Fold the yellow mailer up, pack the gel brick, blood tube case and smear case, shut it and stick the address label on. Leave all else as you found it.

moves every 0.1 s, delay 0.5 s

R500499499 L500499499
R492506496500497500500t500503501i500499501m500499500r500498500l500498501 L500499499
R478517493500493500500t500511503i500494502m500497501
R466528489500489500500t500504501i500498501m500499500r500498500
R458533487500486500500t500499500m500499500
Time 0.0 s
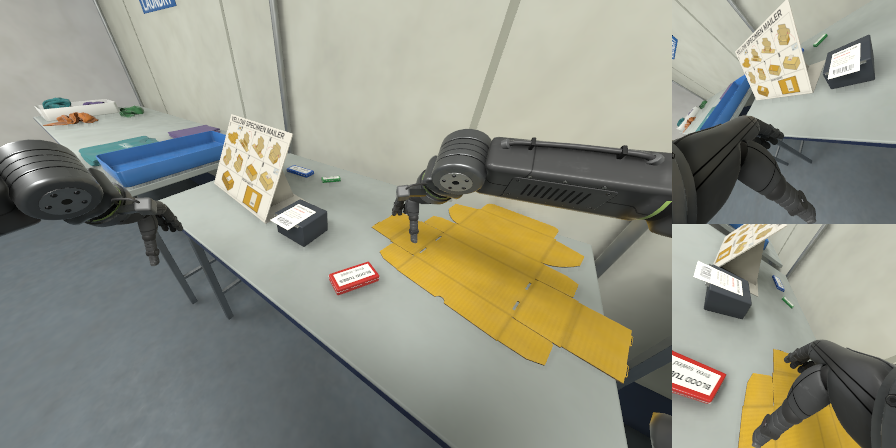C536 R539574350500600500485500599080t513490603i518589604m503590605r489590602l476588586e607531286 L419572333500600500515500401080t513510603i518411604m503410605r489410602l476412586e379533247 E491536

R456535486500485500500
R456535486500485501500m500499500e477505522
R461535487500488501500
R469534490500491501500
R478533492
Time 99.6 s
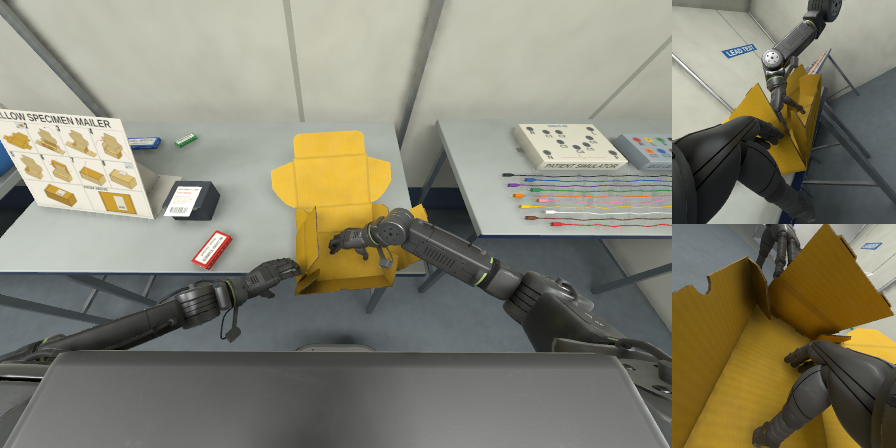C558 R510654321497600501403497522080t513490602i518589604m503592605r489590602l476587586e592603273 L467645296535590524427543447080t513508604i518415605m504414605r490413602l476414587e379583237 E500557

R506462501500509500500t497497501 Lt500492500i500506500m500501500r500503500l500504500
R505468499500510500500t497497500e511489501 Lt500499500i500501500r500502500
Rt498498500m500499500 L500500499t500495500i500504500m500502500r500501500l500501500
R502492499 Lt500502500i500499500m500501500
hold
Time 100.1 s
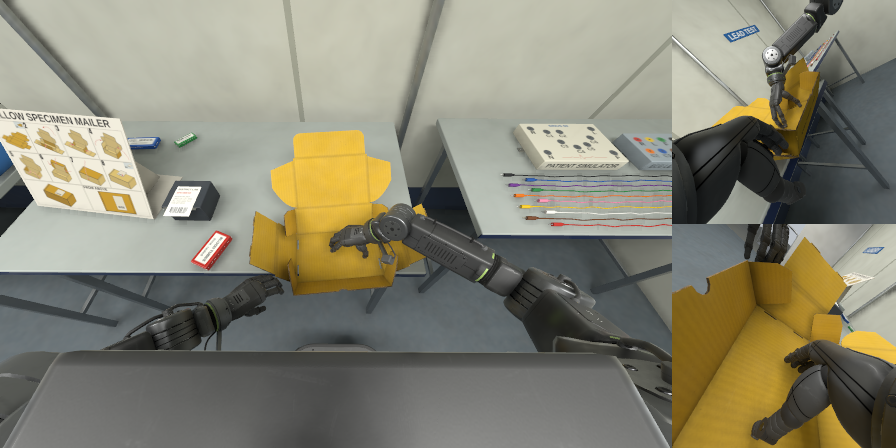C558 R511651322497600500402497519080t516494603i518589604m502592606r489590602l476587586e593602274 L461641284526594523432534436044t513489604i517431606m504433605r490431602l477429592e379577220 E500557

hold
hold
hold
hold
R501500497 L501500498
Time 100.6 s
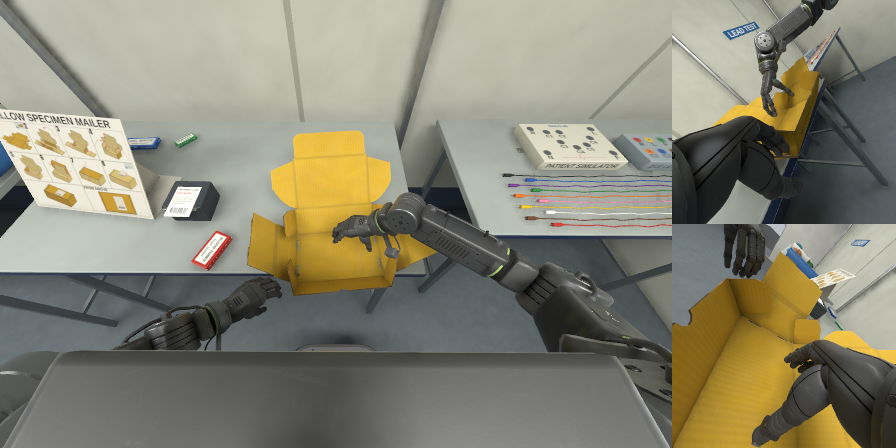C558 R512641322497600501404497528080t513490603i518589604m503590605r489590602l476587586e596598274 L461641283525594523432534435036t513484605i517436606m504435605r490433602l477433592e379577219 E500557

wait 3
R500499499
hold
hold
R500498499 L500498499
R501492499e500493500 L500492499e499492501
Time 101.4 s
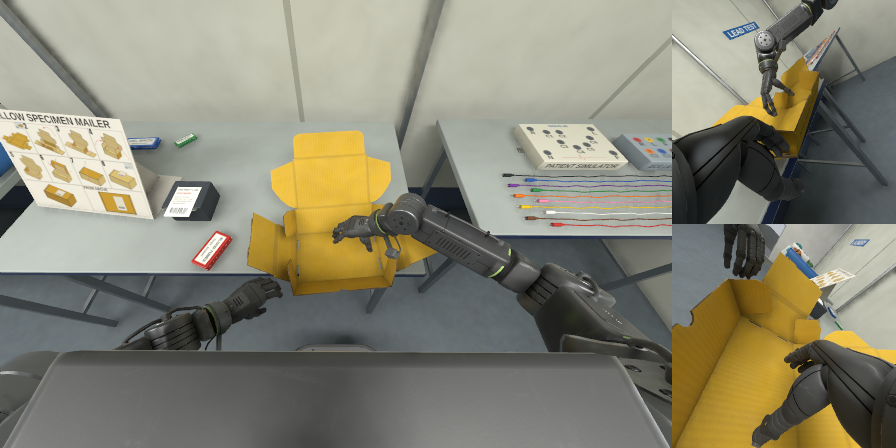C558 R512641322497600501404497528080t513490603i518589604m503590605r489590602l476587586e597598274 L461641283525594523432534435039t512486605i517435606m504435605r490434602l477433592e379577218 E500557

R501484499e500484500 L500484499e499484501
R501476499e500476500 L500476499e500476501
R500474499e499473500 L500474499e500474500
R500478499e499478500 L500478499e500478500
Re499486500 L501486499
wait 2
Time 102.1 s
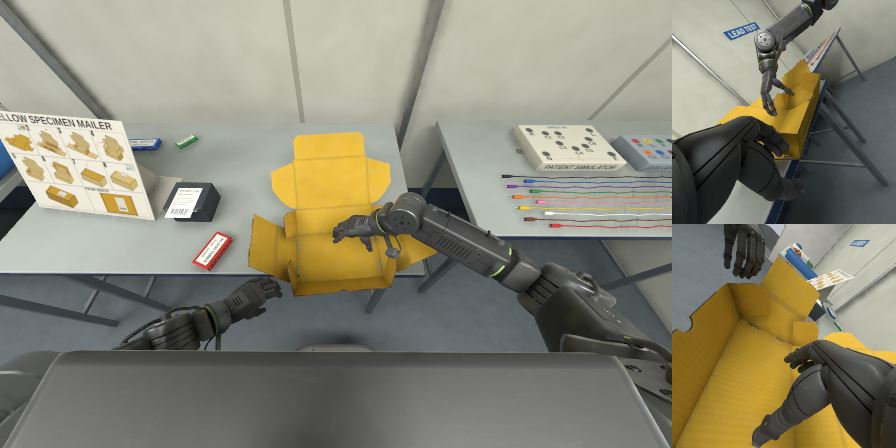C558 R512640322497600501404497528080t513490603i518589604m503590605r489590602l476587586e597599274 L461640283525594523432534435039t512486605i517435606m504435605r490434602l477433592e379578218 E500557

hold
R502497500500501500500
R506485501501508502500
R514472504502516503500 L503500498500499500500
R530464508502522504500 L521502494501497500500
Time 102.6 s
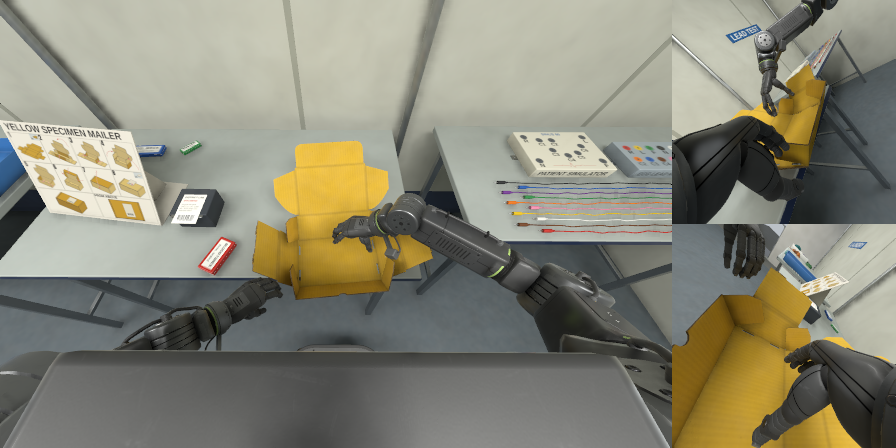C558 R512641322497600501404497528080t513490603i518589604m503590605r489590602l476587586e597599274 L461641283525594523432534435039t512486605i517435606m504435605r490434602l477433592e379577218 E500557

R546463511502525503500 L542504490502495499500i500501500r500502500l500501500
R559465513502526502500 L560506487502494498500t500495500i500503500m500501500
R564468514501526502500 L565505487502492496500t500499500i500501500
R562474519499525504500 L557504494501489493500
R556482524496523507500 L545503501499486488500
R550491530494522510500 L536502507497483485500
